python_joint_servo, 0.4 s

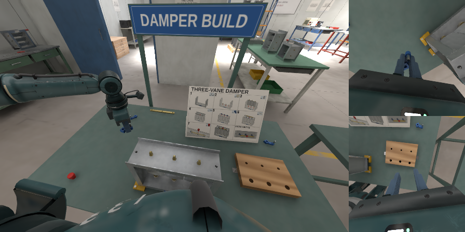R joints 106 100 -82 122 100 -94 4, 335 -421 322, 28 10 -96, 34 -94 0, 35. L joints 106 62 -111 115 94 -82 -4, 406 277 199, -1 0 -100, -82 -57 0, 13. Torso joints 478. Base. Head 11 42. Camera 111 16 573, 73 14 -67, 19 -98 0
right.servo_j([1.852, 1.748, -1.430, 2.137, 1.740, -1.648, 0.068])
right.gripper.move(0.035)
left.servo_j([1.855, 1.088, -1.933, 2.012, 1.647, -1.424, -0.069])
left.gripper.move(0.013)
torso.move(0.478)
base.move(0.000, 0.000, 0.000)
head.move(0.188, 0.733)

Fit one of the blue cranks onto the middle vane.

right.servo_j([1.849, 1.751, -1.434, 2.139, 1.737, -1.642, 0.067])
left.servo_j([1.927, 0.980, -1.866, 2.044, 1.748, -1.493, -0.242])
left.gripper.move(0.000)
torso.move(0.480)
